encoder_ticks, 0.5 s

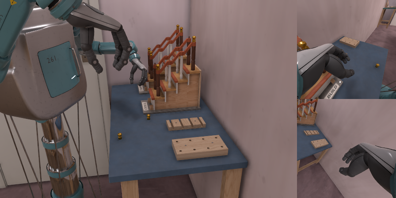R joints 85 40 -26 59 75 -102 -32, 550 -359 1433, 3 7 -100, 71 70 7, 25, tips 15 27 124, 24 67 126, 7 67 126. L joints -33 43 30 110 90 -66 -9, 284 376 1089, -12 -57 -81, -99 12 6, 33, tips 15 -23 124, 23 -71 125, 7 -70 125. Torso joints 542. Base. Camera 825 -829 1597, -33 84 -42, 94 35 -4
3010,2500,1748,2716,2899,882,1684,25,15,27,124,24,67,126,7,67,126,1677,2538,2395,3298,3076,1301,1946,33,15,-23,124,23,-71,125,7,-70,125,542,0,0,2048

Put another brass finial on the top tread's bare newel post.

3010,2500,1749,2715,2899,882,1684,25,15,27,124,24,67,125,7,67,126,1782,2516,2077,3413,2734,1404,1876,33,15,-23,124,23,-71,125,7,-70,125,542,0,0,2048
